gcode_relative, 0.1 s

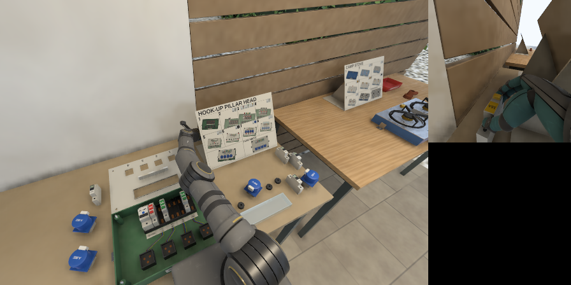R 736 -152 60, 66 -17 -73, -10 -98 14, 42, tips 13 10 105, 18 64 105, 3 63 106. Base. Camera 14 124 731, 64 -30 -70, -43 -90 0

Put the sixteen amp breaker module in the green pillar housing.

G91 G1 X0.1 Y0.3 Z0.7 A0.0 B0.0 C0.0 S25.0
M100 (thumb) 0.2 1.1 -1.3
M100 (index) -0.9 -2.2 -1.2
M100 (middle) -0.1 -2.1 -0.5
